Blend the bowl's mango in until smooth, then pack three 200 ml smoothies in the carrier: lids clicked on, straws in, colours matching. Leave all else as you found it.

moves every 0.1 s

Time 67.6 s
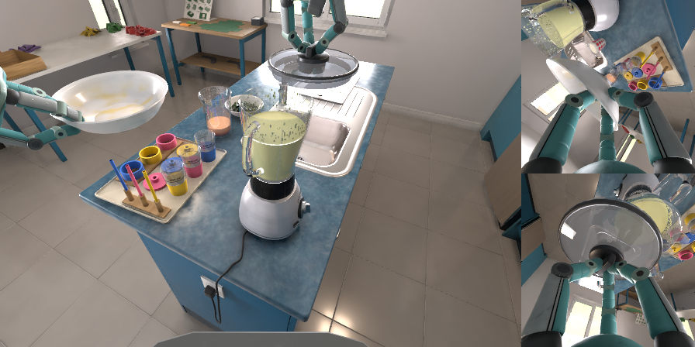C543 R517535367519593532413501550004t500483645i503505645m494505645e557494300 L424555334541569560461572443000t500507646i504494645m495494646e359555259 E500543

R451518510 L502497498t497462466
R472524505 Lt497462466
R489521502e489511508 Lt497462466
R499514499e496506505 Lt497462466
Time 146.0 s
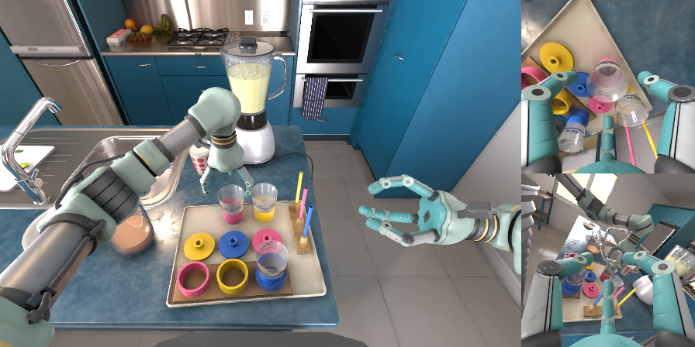C543 R549589320402500520520500598050t500467647i529516646m471517647e622614245 L477625369500600500500500600096t500556646i548472647m451472646e431582318 E500543

L499505498
L499513498
L499523497
L499529498
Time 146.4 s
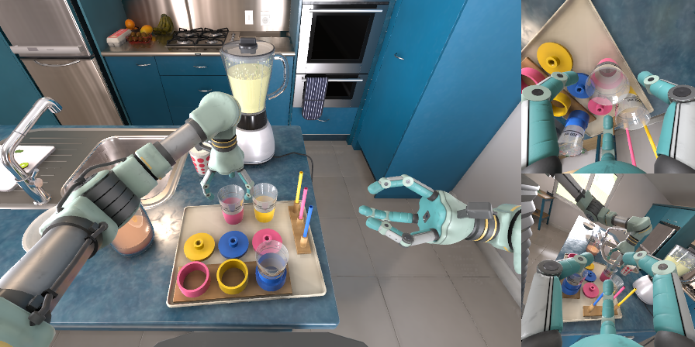C543 R549589320402500520520500598050t500467647i529516646m471517647e622614245 L477628368500600500500500600096t500556646i548472647m451472646e431584317 E500543

L499527498
L499520498
L499512498
hold
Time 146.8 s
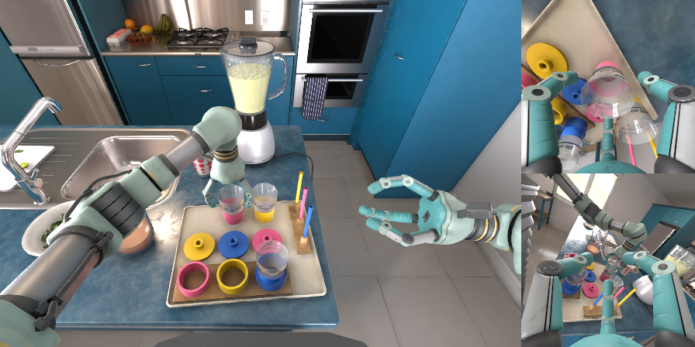C543 R549589320402500520520500598050t500467647i529516646m471517647e622614245 L477636368500600500500500600096t500556646i548472647m451472646e432589315 E500543

hold
hold
hold
Lt500495500i496502500m504502500
